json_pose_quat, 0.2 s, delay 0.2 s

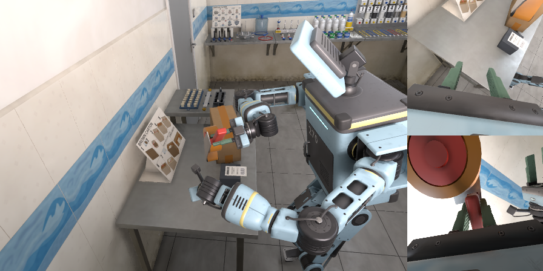R 517 35 466, 98 6 -20, -17 74 -65, 22. L 582 136 298, 15 -68 -72, -97 -23 1, 51. Base. Camera 556 854 1044, 0 -83 -56, -100 4 -7
{"right": {"position": [0.517, 0.035, 0.466], "rotation": [0.600, -0.293, 0.716, -0.205], "gripper": 0.022}, "left": {"position": [0.582, 0.136, 0.298], "rotation": [0.236, 0.727, -0.575, 0.292], "gripper": 0.051}, "base": [0.000, 0.000, 0.000]}

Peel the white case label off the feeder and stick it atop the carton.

{"right": {"position": [0.516, 0.035, 0.467], "rotation": [0.600, -0.295, 0.714, -0.208], "gripper": 0.000}, "left": {"position": [0.582, 0.136, 0.299]}, "base": [0.027, 0.067, 0.070]}
